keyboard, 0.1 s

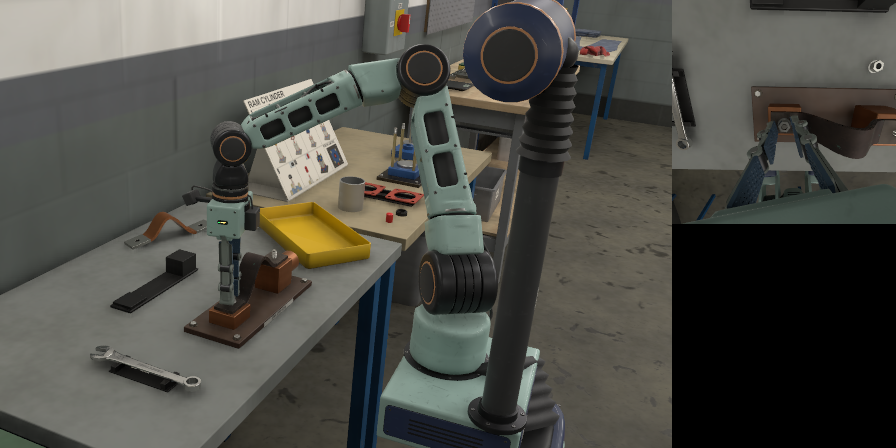R -158 627 1220, 1 100 0, 14 0 99, 25. Base. Camera 704, 2 37 93, 100 -7 0

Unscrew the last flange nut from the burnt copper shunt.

> d1 f1 e12
